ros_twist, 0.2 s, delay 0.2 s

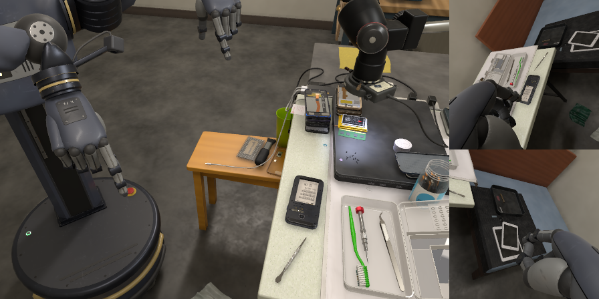R 485 88 204, 0 0 -100, 100 0 0, 0, tips 33 78 94, 29 110 122, 5 40 64, -10 38 59, -22 37 54. L 310 404 278, 0 0 -100, -100 0 0, 71, tips 15 12 123, 16 -105 124, 6 -44 79, -10 -40 72, -21 -37 69. Camera 960 58 624, -65 36 -66, 50 86 -2

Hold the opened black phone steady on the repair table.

right_twist: {linear: {x: 0.016, y: 0.039, z: 0.014}, angular: {x: 0.09, y: -0.10, z: 0.15}}
right_gripper: {position: 0.000}
right_thumb: {thumb_x: 0.000, thumb_y: 0.000, thumb_z: 0.000}
right_index: {index_x: 0.000, index_y: 0.000, index_z: 0.000}
right_middle: {middle_x: 0.000, middle_y: 0.000, middle_z: 0.000}
right_ring: {ring_x: 0.000, ring_y: 0.000, ring_z: 0.000}
right_little: {little_x: 0.000, little_y: 0.000, little_z: 0.000}
left_twist: {linear: {x: 0.040, y: 0.014, z: 0.002}, angular: {x: 0.01, y: -0.02, z: 0.13}}
left_gripper: {position: 0.057}
left_thumb: {thumb_x: 0.001, thumb_y: -0.057, thumb_z: 0.005}
left_index: {index_x: 0.000, index_y: 0.055, index_z: 0.004}
left_middle: {middle_x: 0.000, middle_y: 0.000, middle_z: 0.000}
left_ring: {ring_x: 0.000, ring_y: -0.003, ring_z: -0.011}
left_little: {little_x: 0.001, little_y: -0.001, little_z: -0.006}
